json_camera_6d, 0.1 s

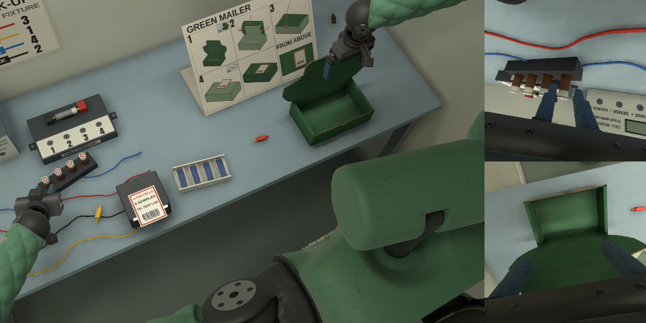R 290 -267 1525, -6 44 90, -87 42 -26, 110. L -542 79 1480, -17 -40 90, -98 13 -12, 27. Base. Camera 2319, 6 -44 -90
{"right": {"position": [0.290, -0.267, 1.525], "rotation": [0.490, 0.793, -0.362, -0.870, 0.418, -0.261], "gripper": 0.110}, "left": {"position": [-0.542, 0.079, 1.480], "rotation": [0.072, 0.908, 0.414, -0.983, 0.134, -0.125], "gripper": 0.027}, "base": [0.000, 0.000, 0.000]}

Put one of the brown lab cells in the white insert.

{"right": {"position": [0.289, -0.267, 1.525], "rotation": [0.490, 0.794, -0.361, -0.870, 0.418, -0.261], "gripper": 0.110}, "left": {"position": [-0.545, 0.073, 1.500], "rotation": [0.071, 0.908, 0.414, -0.983, 0.134, -0.125], "gripper": 0.027}, "base": [0.000, 0.000, 0.001]}
